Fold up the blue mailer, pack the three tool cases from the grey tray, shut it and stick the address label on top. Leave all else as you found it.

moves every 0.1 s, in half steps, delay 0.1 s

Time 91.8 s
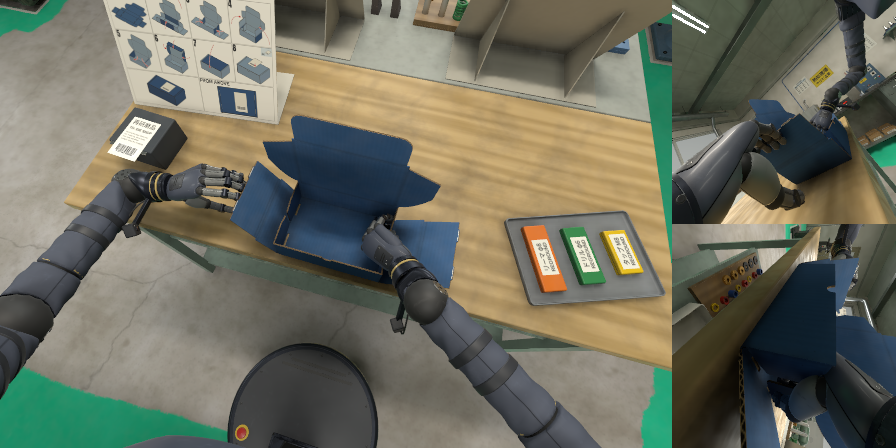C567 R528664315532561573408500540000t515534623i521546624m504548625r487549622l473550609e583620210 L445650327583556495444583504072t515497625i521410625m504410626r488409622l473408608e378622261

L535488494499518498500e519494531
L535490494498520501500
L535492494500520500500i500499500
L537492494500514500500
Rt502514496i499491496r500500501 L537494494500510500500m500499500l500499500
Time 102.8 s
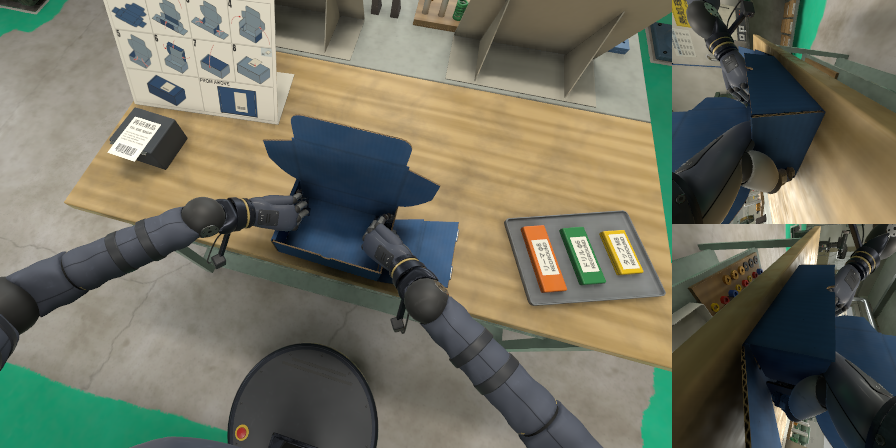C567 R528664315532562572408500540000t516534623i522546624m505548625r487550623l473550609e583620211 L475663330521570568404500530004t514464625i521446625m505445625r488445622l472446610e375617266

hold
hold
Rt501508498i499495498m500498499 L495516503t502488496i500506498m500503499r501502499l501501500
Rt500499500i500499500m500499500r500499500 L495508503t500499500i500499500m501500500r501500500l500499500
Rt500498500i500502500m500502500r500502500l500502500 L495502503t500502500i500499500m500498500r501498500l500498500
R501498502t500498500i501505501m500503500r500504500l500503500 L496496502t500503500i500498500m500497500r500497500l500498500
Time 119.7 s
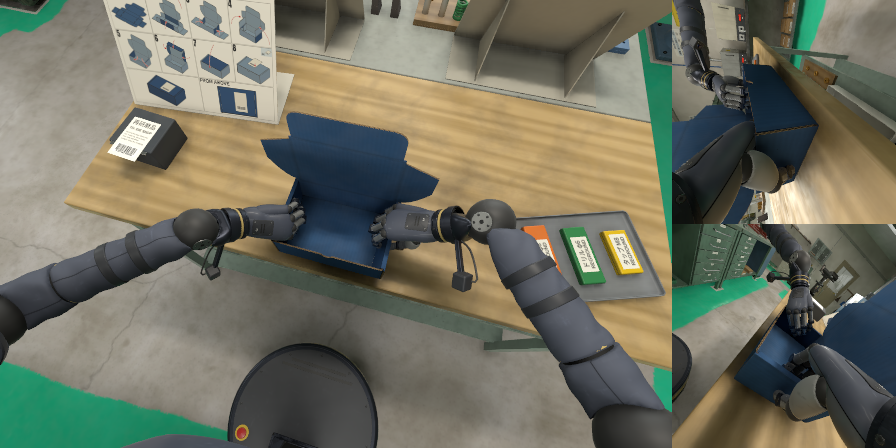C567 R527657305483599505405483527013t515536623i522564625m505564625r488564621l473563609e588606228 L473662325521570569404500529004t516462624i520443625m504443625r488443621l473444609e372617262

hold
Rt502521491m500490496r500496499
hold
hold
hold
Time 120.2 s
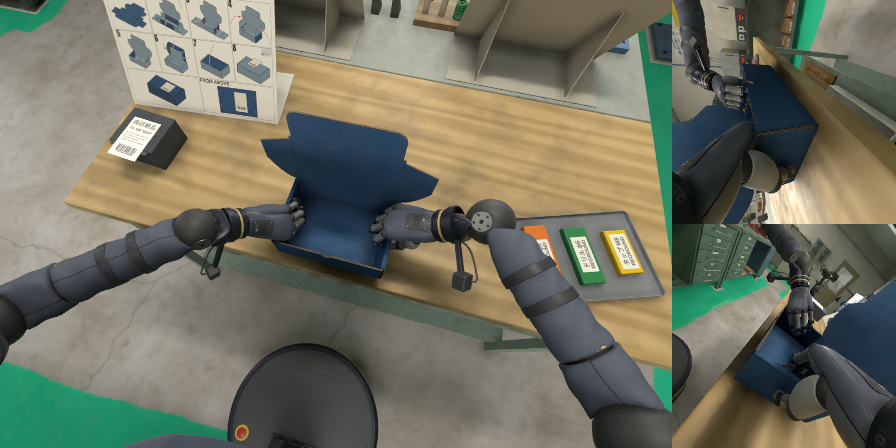C567 R527657305483599505405483527012t515536623i522563625m504563625r488564621l473563609e588606228 L473662325521570569404500529004t516462624i520443625m504443625r488443621l473444609e372617262

hold
hold
hold
Rt502520492r500495499l501498500
hold
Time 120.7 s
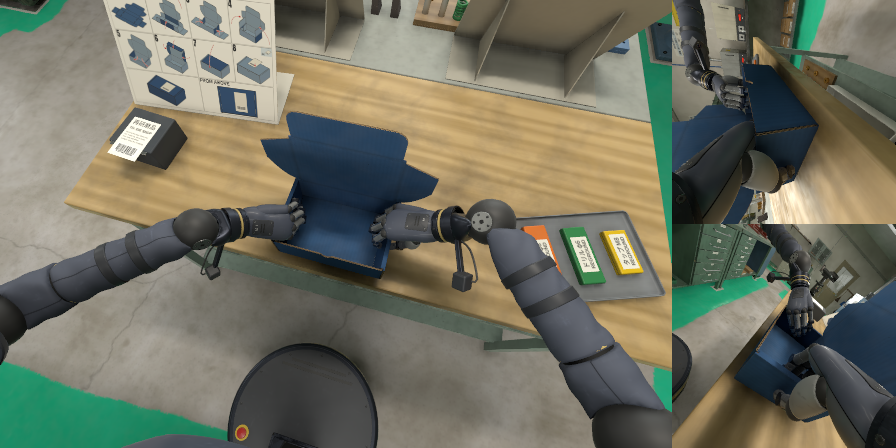C567 R527657305483599505405483526012t515536623i522563624m504563625r488563621l473563609e588606228 L473662325521570569404500529004t516462624i520443625m504443625r488443621l473444609e372617262

hold
Lt501475488m501510495r500501500
hold
hold
hold
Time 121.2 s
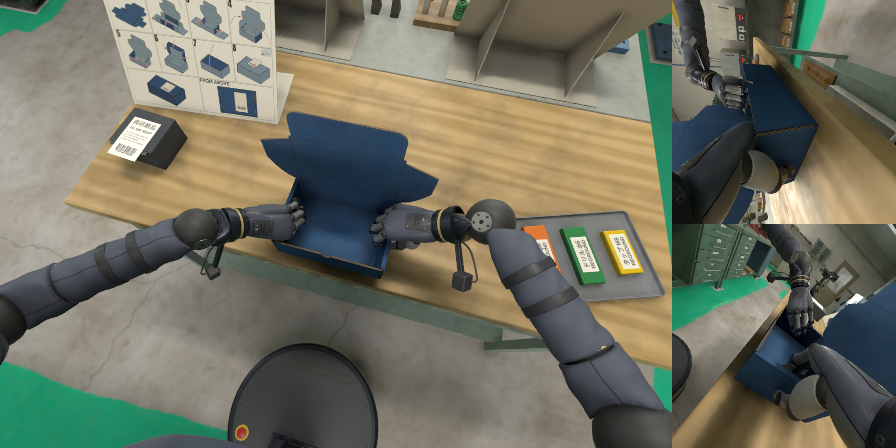C567 R527657305483599505405483526011t515536623i522562624m504562625r487562621l473562609e588606228 L473662325521570569404500529004t516462624i520443625m504443625r488443621l473444609e372617262

hold
R494502501497500488500t501512496i499493498m500495498r500497499
R489504501493500477500t500502500i500499500m500499500r500499500l500499500
R486502502492502473500t500499500i500502500m500502500r500502500l500502500
R486504502492502473500t500501499i500501500m500501500r500501500l500502500
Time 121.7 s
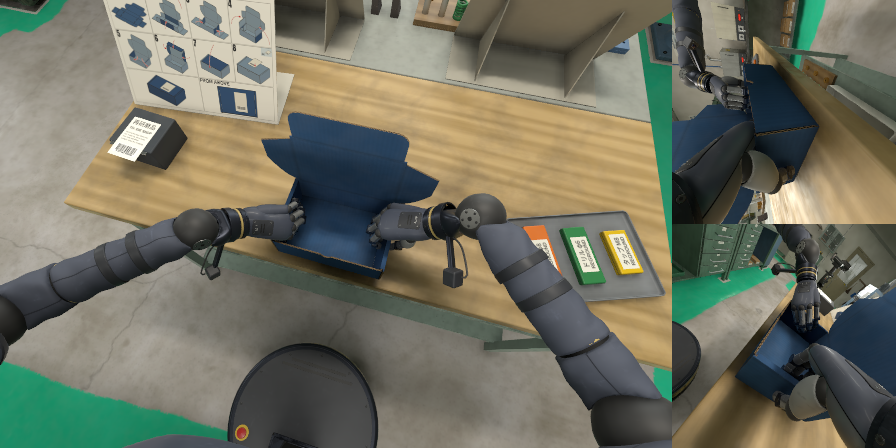C567 R526658306495600501404495527013t515534624i521562624m504562625r487562621l473561609e588605231 L472662325520570569404500528004t515463624i520444625m504444625r488443621l473444609e372617262

R484510503492500475500t500501499i500502500m500502500r500503500l500503500
R486514502492500475500t500501499i500503500m500503500r500503500l500503500
R487514502493500477500t500496499i500505500m500505500r500506500l500508500
R490512502495500480500t500500501i500499501m500497501r500497501l499496500 Li500513494r500502499
R497508499498500486500t501506499i499500500m500499500r500496501l499498500
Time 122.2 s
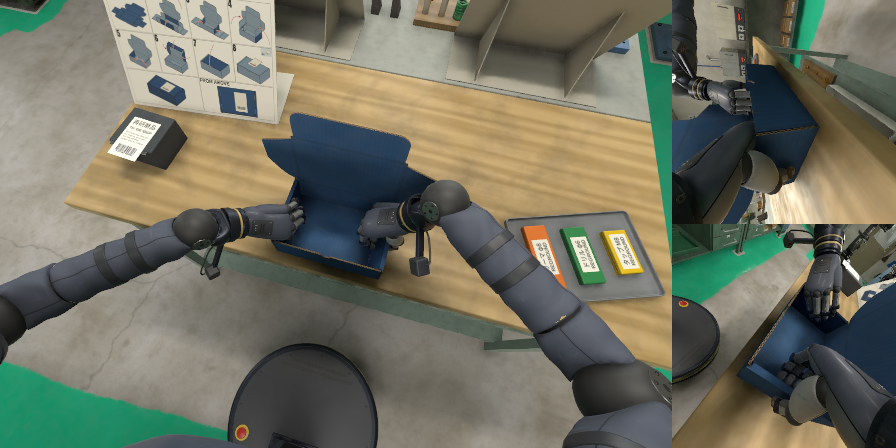C567 R524661306520598494406521527027t515525624i521567625m504567625r487567621l473568609e582603241 L472662325520570569404500528004t515463624i520444625m504444625r488443621l473444609e372617261

R502504499498500492500t502519496i499493499m500496499
R504502498498500496500t503530490i499489497m500496498
Rt503530489i500488497m500494498r500496499
Rt503529489i500488496m500493498r501494498l500499500
Ri500488496m500493497l500498500
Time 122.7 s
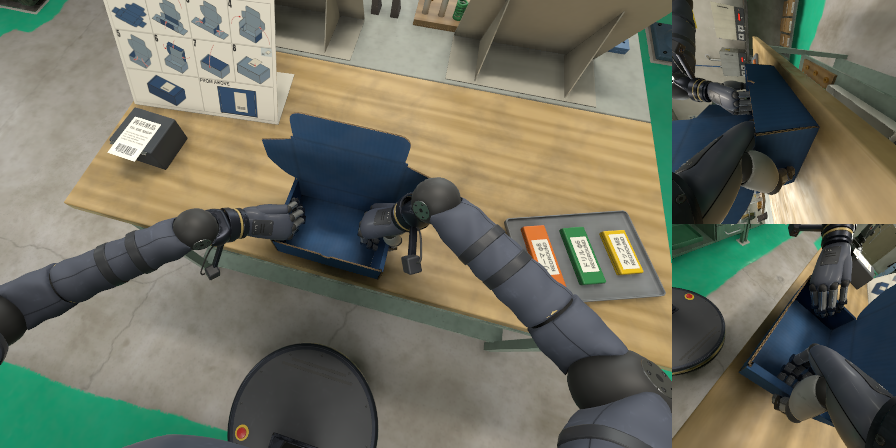C567 R525661306524597493407525527015t515532624i521562624m504563624r487562622l472564609e582602242 L472662325520570569404500528004t515463624i520445625m504444625r488444621l473444609e372617261

Rm500494498r501495498
hold
hold
Lt502473488i500512495m500508496r500501500
Ri499492497
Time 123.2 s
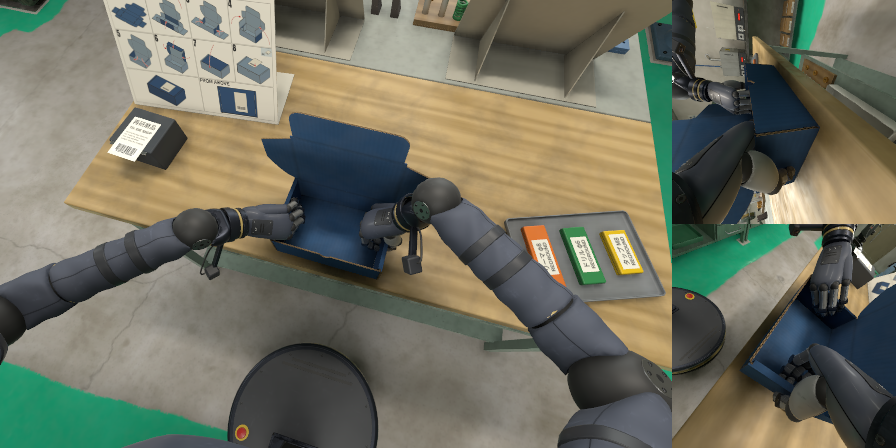C567 R525661306524597493407525527011t515534623i521560624m504560624r488559621l472563609e582602242 L472662325520570569404500528004t515464624i520445624m504445625r488444621l473444609e372617261

hold
R496500500502500504500
R499498498502500508500
R502498499502500510500
R504498498503500512500t503524490i500489496m500494498l500498500
R502498499505500515500t502522491e515500484
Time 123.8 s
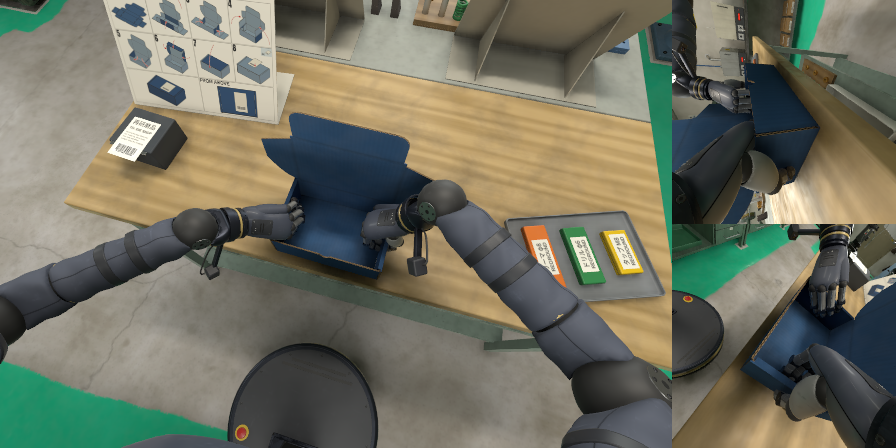C567 R526661306520598494406520527007t515538622i521559624m504560624r488559621l472563609e584603239 L472662325520570569404500528004t515464624i521445625m504445625r488443621l473444609e372617261

R502496499505500520500r500497499l500498500
R502496499506500522500i499489496m501494498l500498500
R504498498506500522500
R504496498506500522500
R504496500508500521500
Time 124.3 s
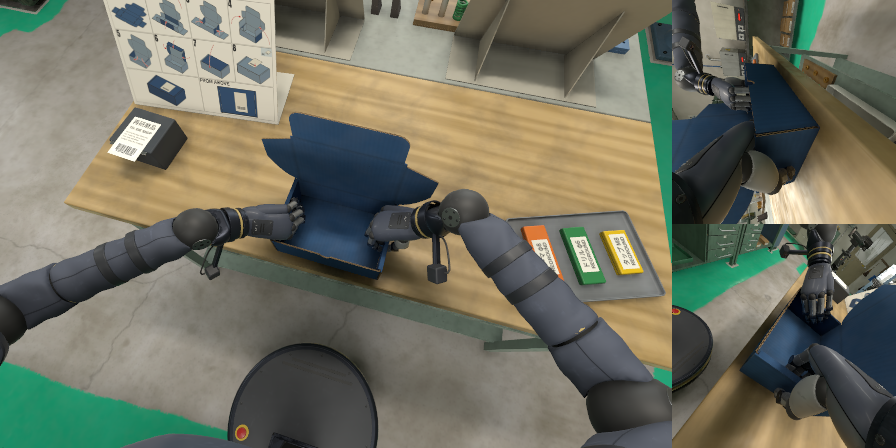C567 R527661305502600499404502527004t515540622i521559624m504559624r488559621l472559609e587604233 L472662325520570569404500528004t515463624i521445625m504444625r488443621l473444609e372617262

R503498501505500515500
Rr500496499l501499500
Rl501498500
hold
hold
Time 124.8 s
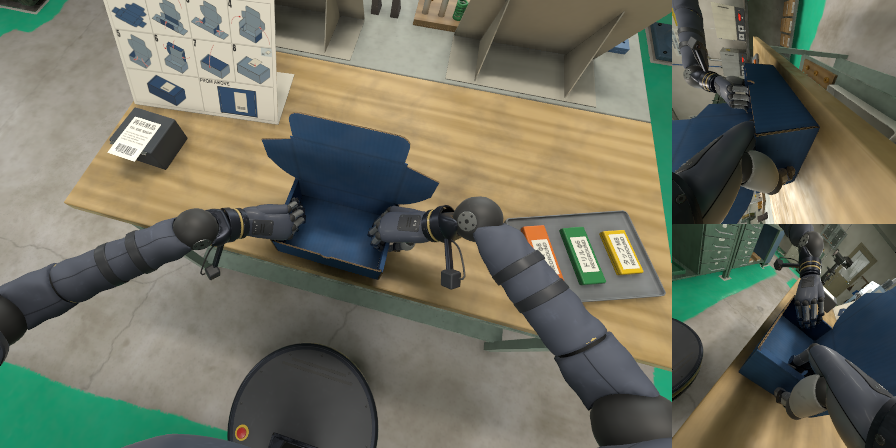C567 R527661305494600501404494527004t515540622i521559624m504559624r488559621l472559609e588605231 L472662325520570569404500528004t515463624i521445625m504444625r488443621l473444609e372617262

Rt501514495i500492497m500495498l500499500
Rt500504498i500498499m500499499r500499500l500500499
Rt500499500i500501500m500501500r500501500l500501500
Rt500498500i500503500m500503500r500503500l500503500
Rt500498500i500503500m500503500r500504500l500504500
Rl500503500
R500500500504500500500i500499500
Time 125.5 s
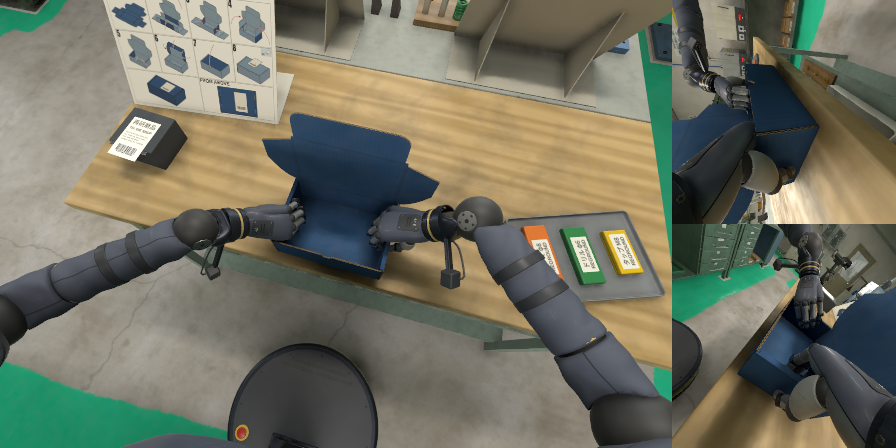C567 R527660305493600502404493527012t515535622i521562624m504562624r488563621l473563609e588605231 L473662325520570569404500528004t515463624i521445625m504444625r488443621l473444609e372617261

R500498504519500493500m500501500
R502498510532502489500
R501498511538502486500t500502499
R502496513540500486500
R502498513540500486500t500502499
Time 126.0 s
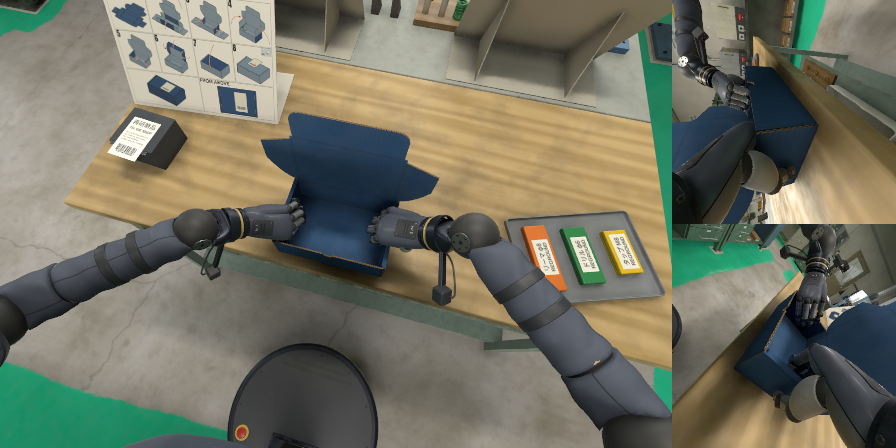C567 R527660308502597526404495527012t515535622i521560624m504563624r488563622l473564609e590606226 L473662325520570569404500528004t516463624i521444625m504444625r488444621l473445609e372617261

R502500513540502486500
R502502513540502486500
R502500514540502486500t500502499
R502502514538502486500t500503499 Li499512495m501509495r500503499l499500500
R502504513536500487500t499494502i500500501m500497501r500495500l500495500
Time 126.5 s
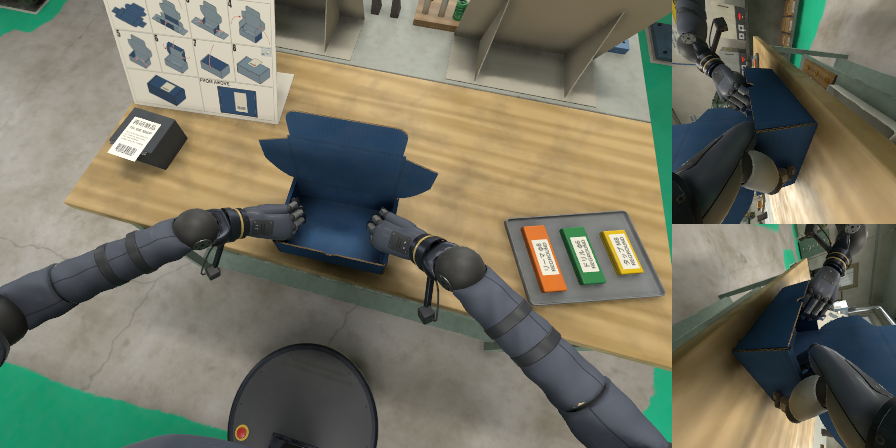C567 R529659314517577562404499527011t516535622i521560624m504563624r488563622l473564609e590611216 L472662325520570569404500528004t516463624i521444625m504445625r488444621l473445609e372617261

R502510508521500492500t499493503
R502516504i500499501m500497500r500495500l500495500
R501520502502500499500t500497501i500497501m500495500r500495500l500495500
R500522500r500495500l500495500
R500522500i500495500m500496500r500495500l500495500
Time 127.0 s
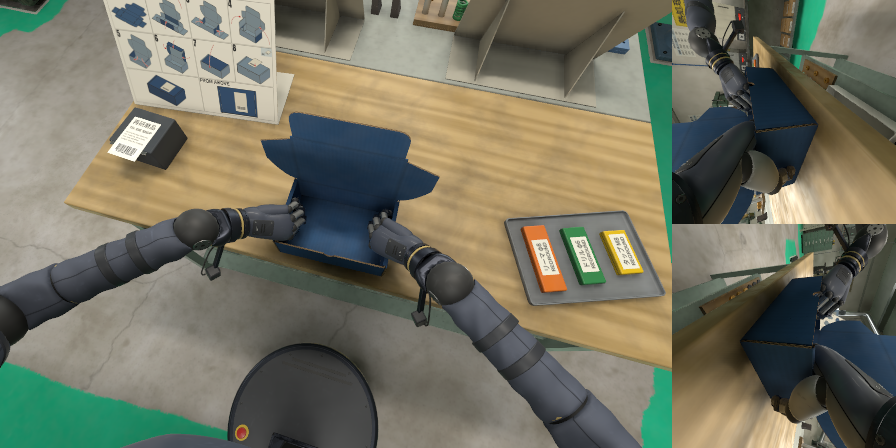C567 R529663316519570569404500527015t515529624i521559626m504558625r487557622l472557609e588614214 L473662325520570569404500528004t516463624i520444625m504444625r487444621l472444609e372617261

R502524499i500494500m500495500r500500499 Lt501474489l501501500
Ri500494500m500495500r500501500l501500500
Ri500495500m500495500l501501500
Rt501506499i500498499m500500499l500499500
Rt501513497i499495497m500499498r500498499
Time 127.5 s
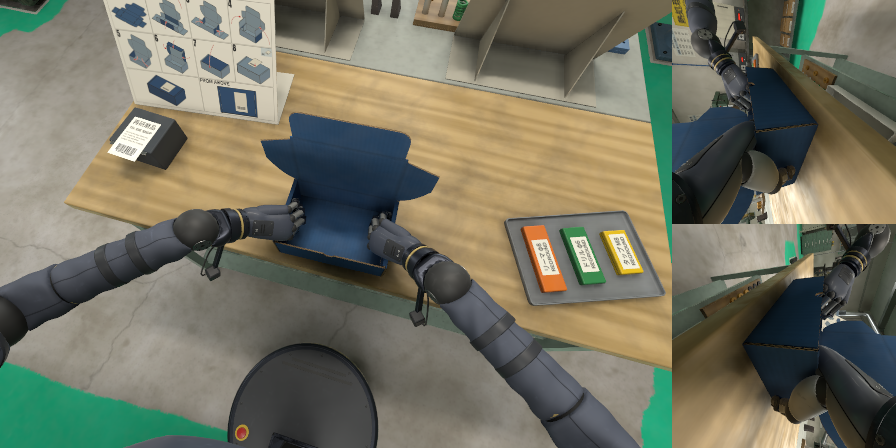C567 R528664316518571568404499526009t515529624i521553626m504553626r487556622l473554610e588614214 L472662324520570569404500528004t516463624i520444625m504444625r487444621l473444609e372618261

R506514499t501514496l500500499 Lt501482493i500509497m500506497
R506506499t500503499i500505500m500508501r500508501l499506501 L500496500502498499500t500495498i500503499m500502499r500501500
R505494497504498498500t500485501i501519502m499524502r499520502l498521502 L500492500502496499500t500501500i500499500m500499500r500499500l500499500
R503484496504496498500t500475501i501530501m500528501r500529500l499530501 L500492500499494498500t500502500i500498500m500498500r500498500l500498500
R503474496502494499500t500475501i500523500m500519500l502522500 L500486500497494499500t500503500i500497500m500497500r500496500l500498500
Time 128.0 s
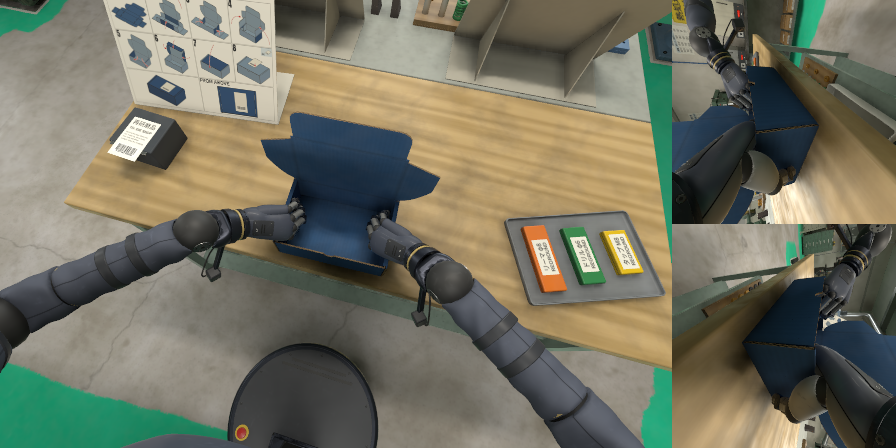C567 R529662315518571568403500525036t515521625i521570627m504574627r487573623l470573612e589613214 L472661325518570569403500525008t516465624i521442625m504442625r487443621l473443609e373619260

R499456494495496503500t500486500i500517499m500513499l502515498 L501464497492498502500t500504500i500495500m500495500r500495500l500498500
R500440491485500505500i500508499r501506499l501507498 L500442500482500504500t499509500i500492500m500492500r500491500l500488500
R501436488472500507500 L496436502472500507500t499507500m500493500l499489500
R504438485464502508500r500502500 L495440503464500508500m500495500l500491500
R507446481464506513500l500504499 L491446504458496505500i500498500r500498500
